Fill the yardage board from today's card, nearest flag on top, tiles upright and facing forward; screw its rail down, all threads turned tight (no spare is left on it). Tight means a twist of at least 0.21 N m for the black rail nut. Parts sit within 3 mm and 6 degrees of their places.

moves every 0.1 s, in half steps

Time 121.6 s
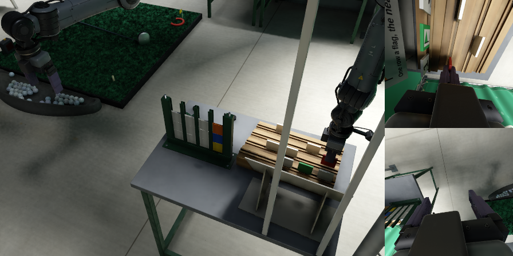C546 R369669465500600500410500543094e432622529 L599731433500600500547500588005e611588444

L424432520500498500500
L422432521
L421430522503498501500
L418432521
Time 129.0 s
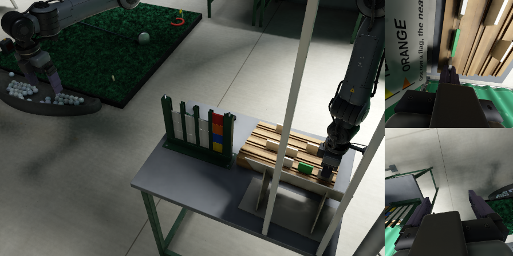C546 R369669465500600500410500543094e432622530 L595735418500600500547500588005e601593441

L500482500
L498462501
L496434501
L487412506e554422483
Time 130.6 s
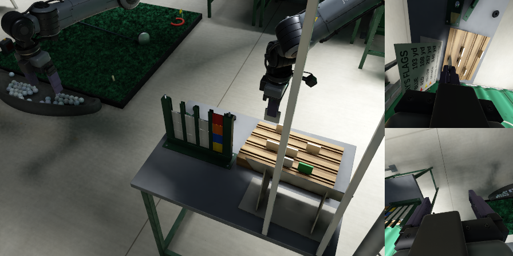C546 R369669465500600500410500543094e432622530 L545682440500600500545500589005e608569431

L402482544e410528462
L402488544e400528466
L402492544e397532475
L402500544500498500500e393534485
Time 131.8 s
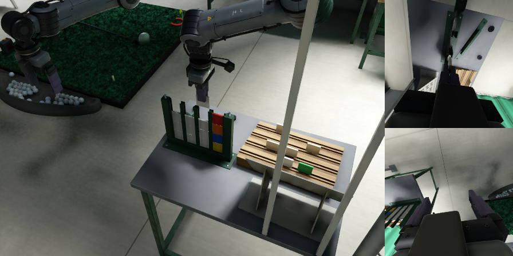C546 R369669465500600500410500543094e432622530 L495686463500600500542500591005e554588428

hold
L500500500
L500502500
L500506500e496496498
L500512500
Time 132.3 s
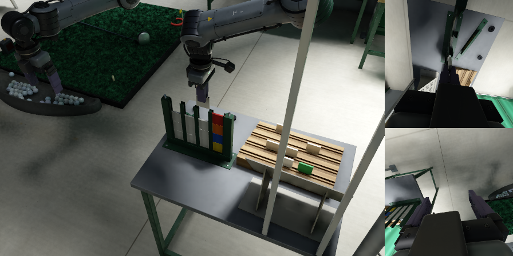C546 R369669465500600500410500543094e432622530 L495687463500600500542500591005e553588428

L500524500
L501538502
L500548500
L500552500500500500527
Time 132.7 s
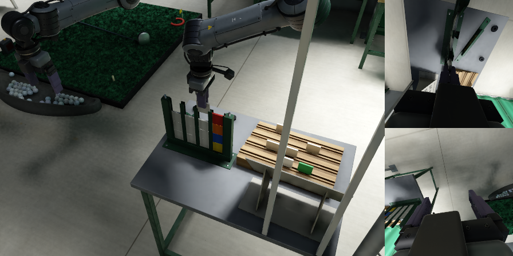C546 R369669465500600500410500543094e432622530 L495695462500600500542500591005e553591430

L500546500
L501534502
L500518500
hold
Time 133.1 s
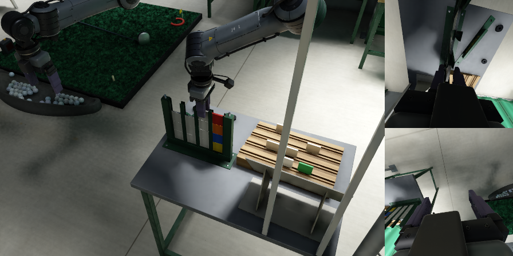C546 R369669465500600500410500543094e432622530 L495702463500600500542500591031e552594433

hold
hold
L500500500
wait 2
L500474500
L504446499
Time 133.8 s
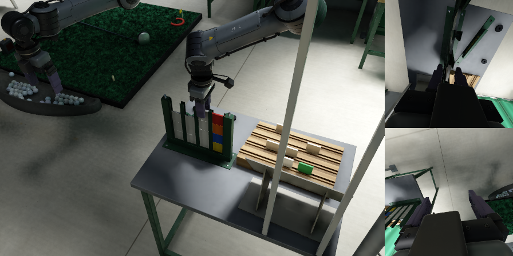C546 R369669465500600500410500543094e432622530 L495700463500600500542500591032e553594432

L530432494500502500500e530464470
L562432492e556458465
L587448490e580462473
L600472488e597470483
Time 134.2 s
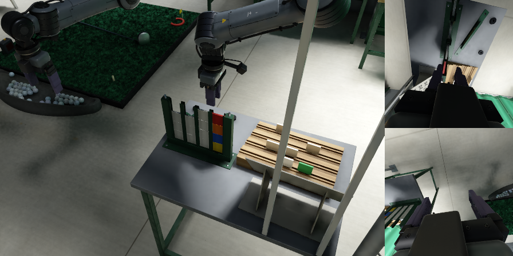C546 R369669465500600500410500543094e432622529 L507686461500600500543500590032e564586426

L606504489502502499500e602480497
L604530490e599488508
L597552490500502500500
L587566490
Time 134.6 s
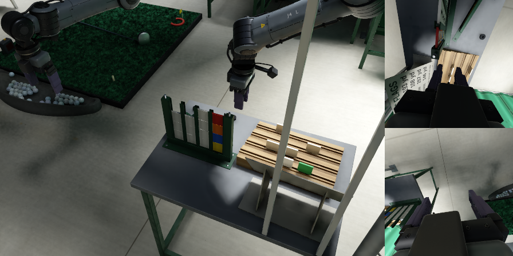C546 R369669465500600500410500543094e432623529 L529692459500600500544500590032e586583427

L578576491500502500500
L574582492
L568588493500502500500e522518522
L563590494e508524519
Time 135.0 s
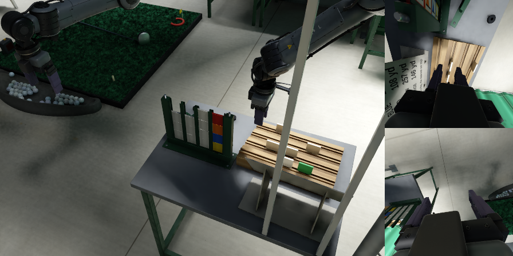C546 R369669465500600500410500543094e432622529 L546710457501600501546499589032e595586432

L556590494e500532522
L552586494500502500500
L535566496e501532526
L522542497e509526525
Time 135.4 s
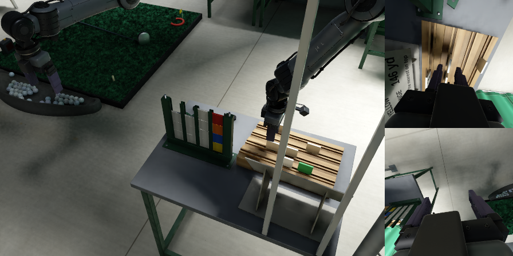C546 R369669465500600500410500543094e432622530 L556728455501600501547499588032e594594438

L512520499
L504506499498500501500
hold
hold
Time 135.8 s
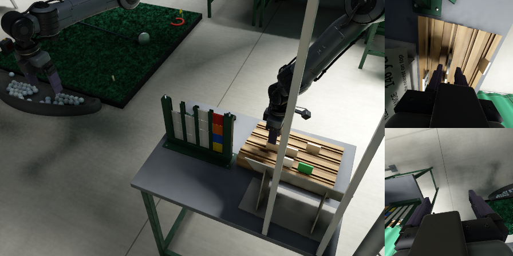C546 R369669465500600500410500543094e432623530 L558731455500600500547500588032e595596439

L500520500
L499540498500500500468
L498538501
L499526498
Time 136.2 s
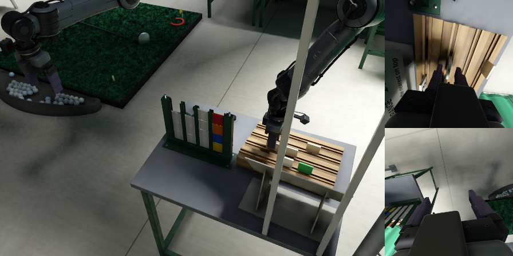C546 R369669465500600500410500543094e432623530 L557737455500600500547500588032e592600442

L500514500
hold
hold
hold
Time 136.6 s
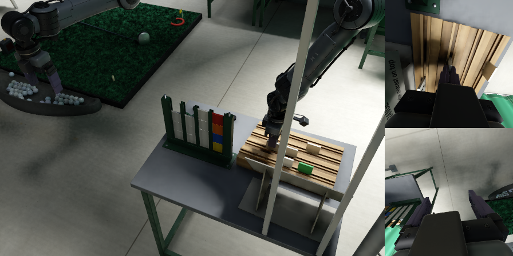C546 R369669465500600500410500543094e432623530 L557739455500600500547500588005e591601442

hold
hold
L502482499
L497462499
L477444501
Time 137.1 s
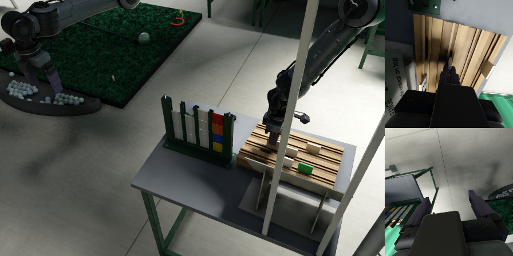C546 R369669465500600500410500543094e432623530 L557734455500600500547500588005e593598441

L451430509e505468475
L437422511500498500500e495470474
L435420510
L431420512502498499500
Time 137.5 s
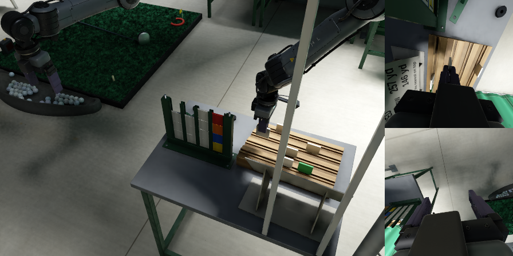C546 R369669465500600500410500543094e432622530 L545718457500600500546501589005e594592436

L430422513
L424424512
L422426513500498500500e451494477
L421430515
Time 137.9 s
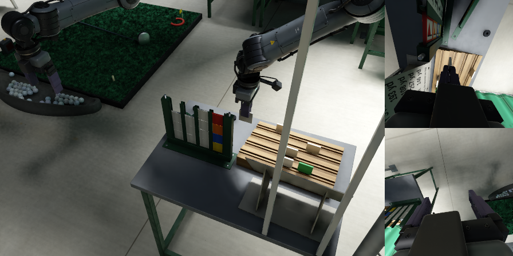C546 R369669465500600500410500543094e432622530 L529701460500600500545500589005e587590432

L418436514
L412442516
L409450515501498497500
L403460517e398504496
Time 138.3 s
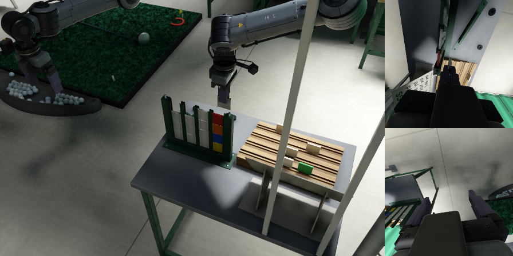C546 R369669465500600500410500543094e432622530 L510688464500600500544500590005e570591429

L400472516500498500500e397502504
L400488516e404508514
L407502516500498500500e411510521
L430510513
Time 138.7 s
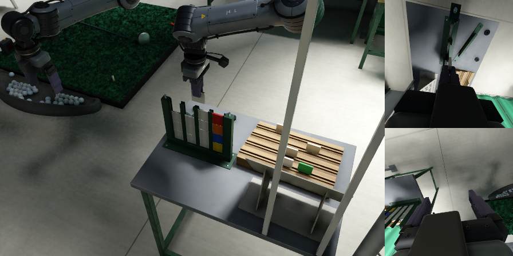C546 R369669465500600500410500543094e432622530 L489685467501600500543499590005e549592432

L455510508
L481506503
L496502501
hold
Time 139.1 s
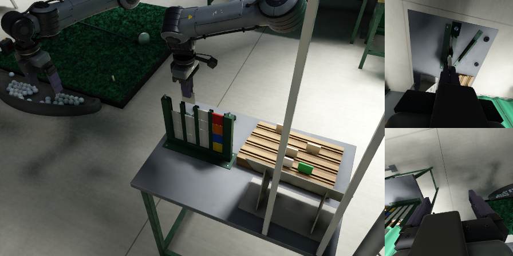C546 R369669465500600500410500543094e432622530 L483686468500600500543500591005e543593434

hold
L500506500
L500514500
L500526500
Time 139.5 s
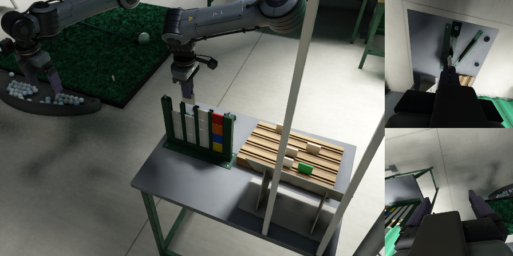C546 R369669465500600500410500543094e432622530 L483688468500600500543500590005e543594435

L500538500
L501548502
L500552500498500501527
L500546500
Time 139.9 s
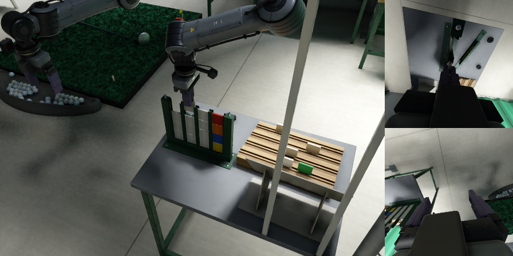C546 R369669465500600500410500543094e432622530 L483698468500600500543500591005e543598438

L500534500
L500518500
hold
hold
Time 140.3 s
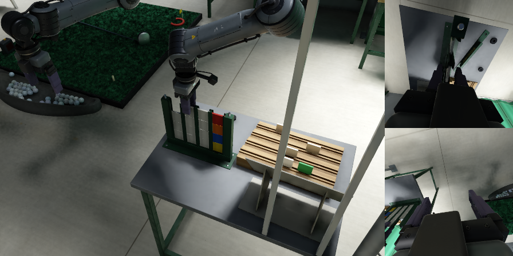C546 R369669465500600500410500543094e432622530 L483702468500600500543500590032e543599439

hold
hold
L500474500
L506448498
L530434492e530470466
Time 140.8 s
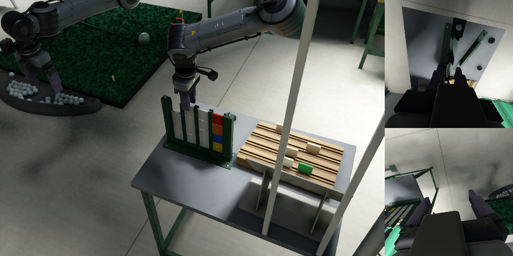C546 R369669465500600500410500543094e432622530 L483697468500600500543500590032e544598437

L562434485
L588446480502502499500
L600464477
L607484477
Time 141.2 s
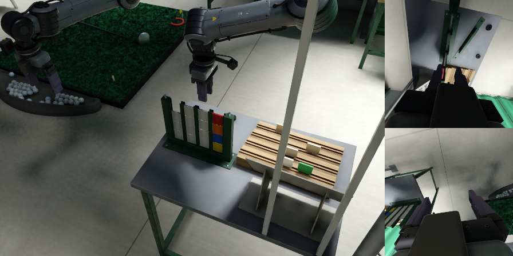C546 R369669465500600500410500543094e432622529 L500685464500600500543500590032e561591429

L609502475500502500500
L609516475e610476499
L606526475e603474506
L603536477500502500500
